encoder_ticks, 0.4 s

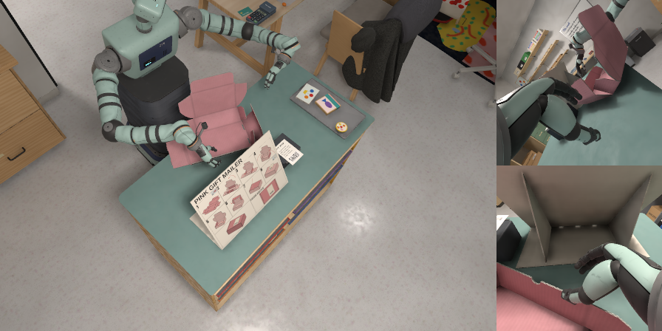R joints 80 51 -49 84 83 -75 111, 693 -125 923, 9 63 -77, 88 -41 -23, 40, tips 13 13 104, 17 65 105, 4 65 105. L joints 50 60 -4 75 148 -100 -31, 578 316 939, 13 -44 -89, -24 85 -46, 58, tips 12 -4 105, 18 -75 105, 4 -75 106. Torso joints 152. Base. Camera 1256 -579 2239, -30 35 -89, 70 72 5
2964,2631,1492,3001,2995,1192,3306,40,13,13,104,17,65,105,4,65,105,2614,2735,2002,2901,3730,907,1695,58,12,-4,105,18,-75,105,4,-75,106,152,0,0,2048

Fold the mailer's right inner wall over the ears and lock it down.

2922,2627,1481,3041,2941,1219,3337,26,13,20,104,17,58,105,4,58,105,2614,2735,2003,2901,3730,907,1695,59,13,-4,105,18,-75,105,4,-75,106,152,0,0,2048
